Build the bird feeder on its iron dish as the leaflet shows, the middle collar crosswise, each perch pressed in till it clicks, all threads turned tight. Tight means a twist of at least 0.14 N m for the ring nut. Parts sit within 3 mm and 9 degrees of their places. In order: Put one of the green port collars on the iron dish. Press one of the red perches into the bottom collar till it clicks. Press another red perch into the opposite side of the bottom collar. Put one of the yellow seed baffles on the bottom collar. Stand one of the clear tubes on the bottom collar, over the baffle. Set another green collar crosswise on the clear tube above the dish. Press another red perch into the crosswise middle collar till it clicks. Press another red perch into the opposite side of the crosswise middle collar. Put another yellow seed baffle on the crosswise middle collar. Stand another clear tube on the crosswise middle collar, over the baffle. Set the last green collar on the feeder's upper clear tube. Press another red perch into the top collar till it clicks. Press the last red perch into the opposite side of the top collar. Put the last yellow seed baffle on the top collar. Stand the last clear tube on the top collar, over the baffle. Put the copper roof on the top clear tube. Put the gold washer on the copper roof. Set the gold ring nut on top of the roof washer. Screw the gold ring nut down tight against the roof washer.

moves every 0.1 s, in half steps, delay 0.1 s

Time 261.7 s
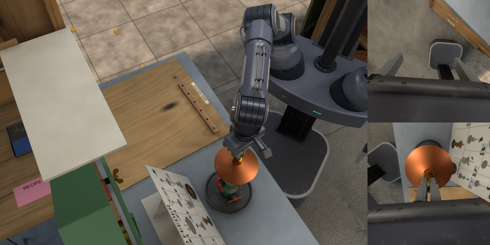C559 R539749374500600500416500446006e554690451 L642754362500600500415500553110e686669421

R499502503500622500500
R499502503500628500500
R499502503500628500500
R499502503500630500500
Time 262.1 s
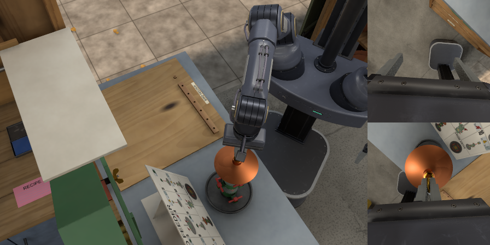C559 R539749374500600500404500529006e558689451 L642754362500600500415500553110e686669421

R499502503500628500500
R501502502500628500500
R501502502500630500500
R501502502500626500500
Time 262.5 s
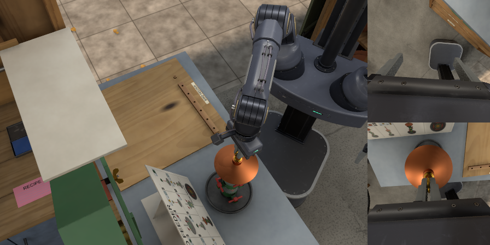C559 R539749374500600500463500593006e562688449 L642754362500600500415500553110e686669421

R501502502500628500500
R501502502500626500539
R501502502500626500500
R500502500500610500500
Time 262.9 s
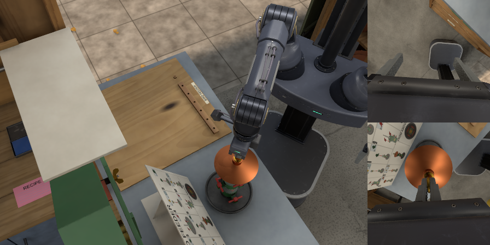C559 R539749374500600500550500587006e566687448 L642754362500600500415500553110e686669421

R500502500500528500500
R500502500498438501500
R501500504500388500500
R501496504500378500500
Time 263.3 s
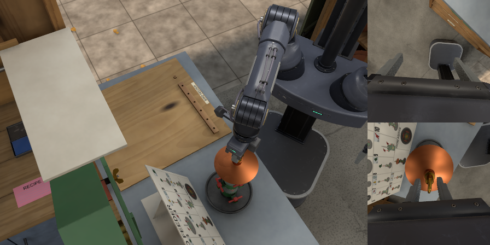C559 R539750374500600500550500587041e567687448 L642754362500600500415500553110e686669421

R501498502500376500500
R499498503500374500500
R501498504500376500500
R501498504500376500500
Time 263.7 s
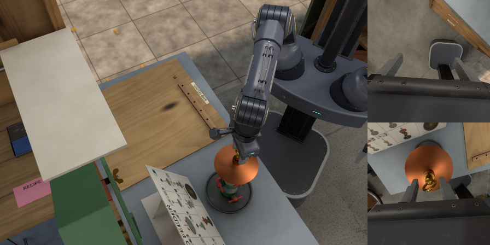C559 R539750374500600500464500593045e563688449 L642754362500600500415500553110e686669421

R501498502500374500500
R499498503500376500460
R499500503500376500460
R500500504500376500460
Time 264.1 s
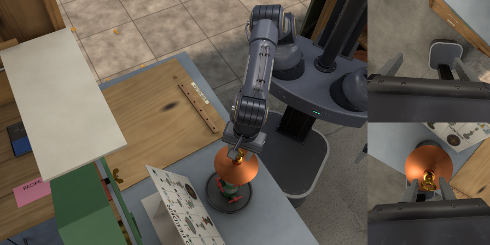C559 R539750374500600500404500529045e559688450 L642754362500600500415500553110e686669421

R501500504500376500500
R501498502500392500500
R499498503500478500468
R501498502500564500500
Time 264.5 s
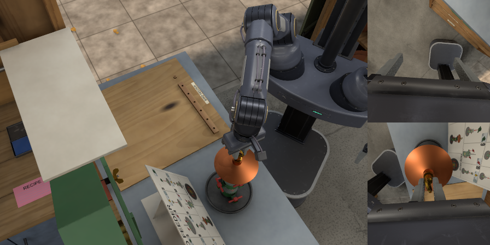C559 R539750374500600500412501453012e555690451 L642754362500600500415500553110e686669421

R499502503500616500500
R499502503500626500500
R499502503500626500500
R499502503500624500500
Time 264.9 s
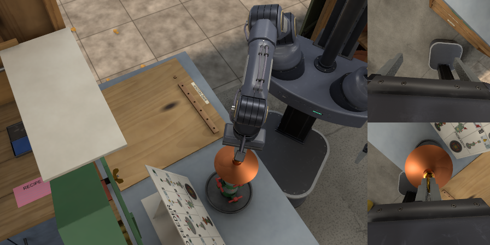C559 R539749374500600500404500530006e558689451 L642754362500600500415500553110e686669421

R499502503500626500500
R501502502500628500500
R501502502500628500500
R501502502500628500500
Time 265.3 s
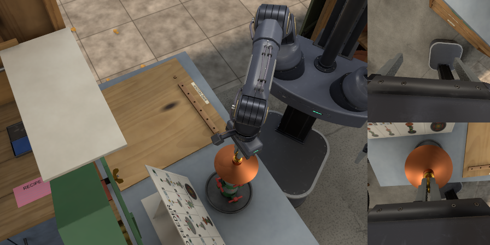C559 R539750374500600500463500593006e562688450 L642754362500600500415500553110e686669421

R501502502500626500500
R501502502500626500539
R501502502500626500500
R500502500500608500500
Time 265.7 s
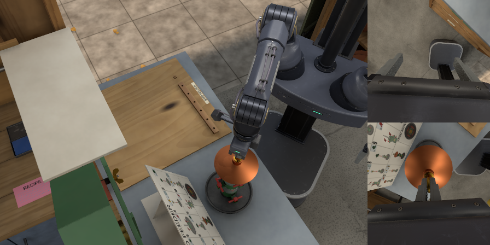C559 R539750374500600500550500587006e566687448 L642754362500600500415500553110e686669421

R500502500500526500500
R501500502500436500500
R500498504497388499500
R500496504497378499500
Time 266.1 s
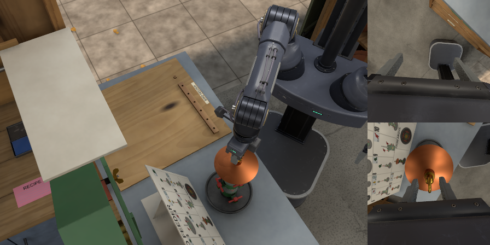C559 R539750374500600500550500587045e567688447 L642754362500600500415500553110e686669421

R500498504500376500500
R501500502501376502500
R501498502500376500500
R501498502500374500500
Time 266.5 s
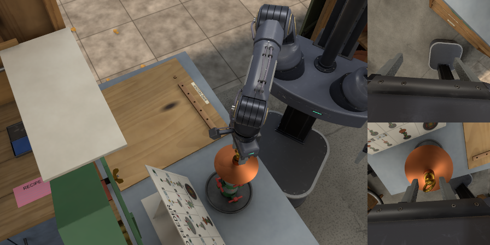C559 R539750374500600500464500593045e563688449 L642754362500600500415500553110e686669421

R500498504500376500500
R501498504500376500460
R500498504500374500460
R501500502498374501460
